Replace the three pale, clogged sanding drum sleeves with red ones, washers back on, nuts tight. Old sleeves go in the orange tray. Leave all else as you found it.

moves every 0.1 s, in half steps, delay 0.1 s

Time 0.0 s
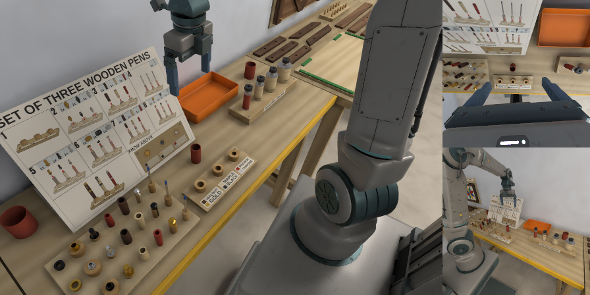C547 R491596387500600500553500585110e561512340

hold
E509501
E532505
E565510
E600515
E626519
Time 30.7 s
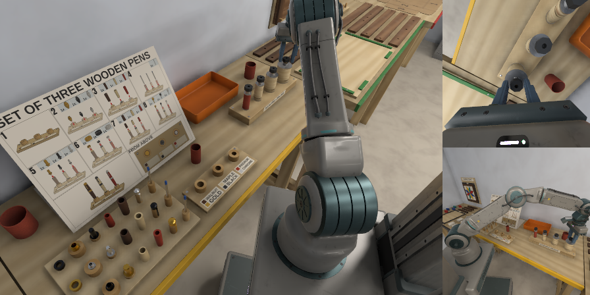C547 R570632483500600500400500503033e556558397

hold
hold
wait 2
R501500498500450500500
R503500499500400500500
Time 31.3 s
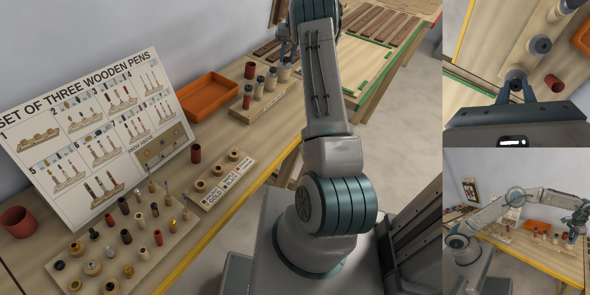C547 R570632483500600500400500503025e556558397

R503500499500376500500
R503500499500374500500
R503500499500374500500e528494496
R503500499501374498500
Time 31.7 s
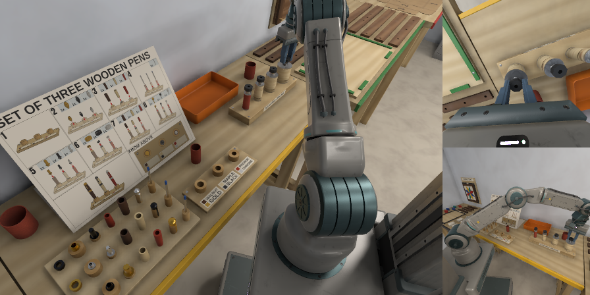C547 R570632483500600500427499431025e560557397

R503500499501374498500
R503500499501374498500
R503500499501374498500
R503500499501374498500
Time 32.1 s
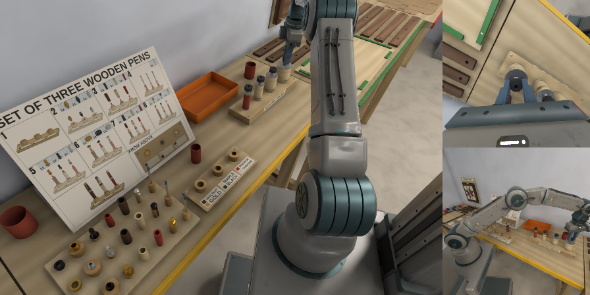C547 R570632483500600499508499400025e565556397

R503500499501374498500
R503502499501374498500e527500498
R503502499501374498500
R503502499501374498500
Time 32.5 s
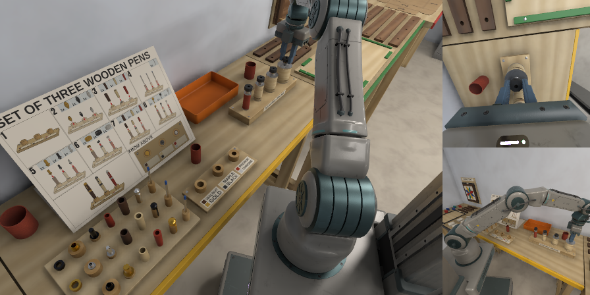C547 R570632483500600500583500444025e569556396

R503502499501376498500
R503502499501376498500
R503502499501374498500
R503502499501374498500
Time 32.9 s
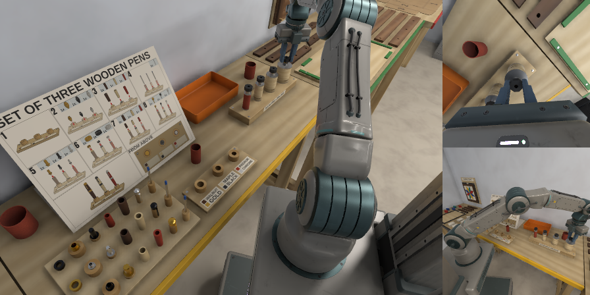C547 R570632483500600500596500530025e574557396

R501502498501374498500e526506499
R501502498501374498500
R501502498501374498500
R501502498501374498500
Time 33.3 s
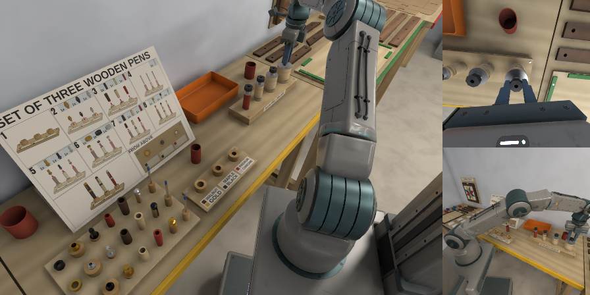C547 R570632483500600500536500593025e579559396

R501502498501374498500
R501502498500374500500
R501502498500374500500
R501502498500374500500e525512501
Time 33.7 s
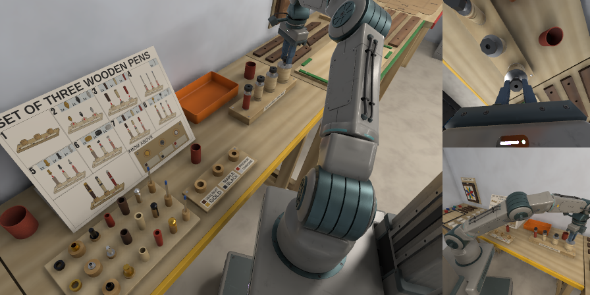C547 R570632483500600500450500586025e582560396

R501502498500374500500
R501504498500382500500
R501504498500422500500
R501504498500468500510
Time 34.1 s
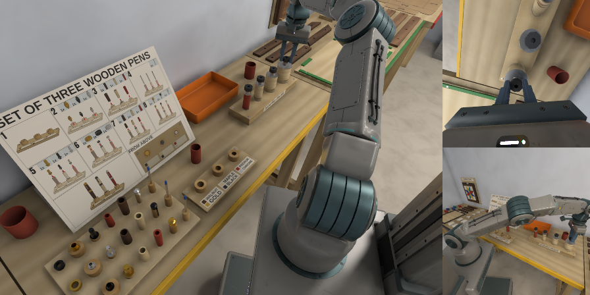C547 R570631483500600500401500517025e586563397

R504504498500496500508
R501502498
hold
R497500501500506500500
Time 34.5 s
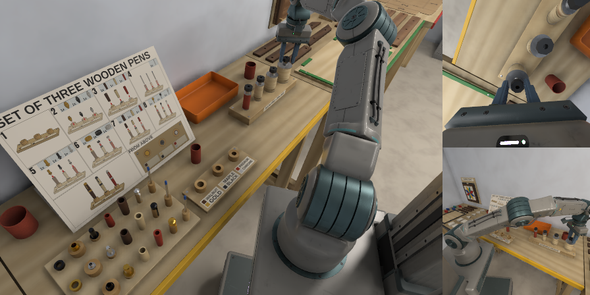C547 R570632483500600500400500503033e587563397

R498500499500542500500
R498500499500584500500
R498498499500606500500
R499498502500602500500e488494497
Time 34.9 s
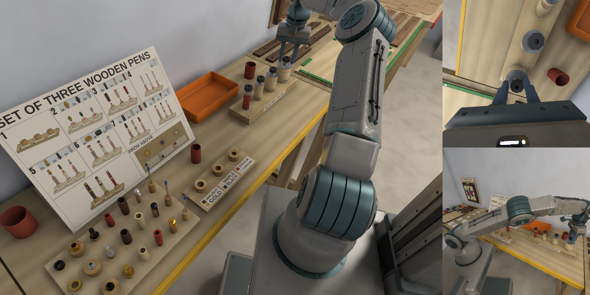C547 R570632483500600500405500532033e586562396

R500500500500566500500
R500500500500526500467
hold
R501498498500500500500
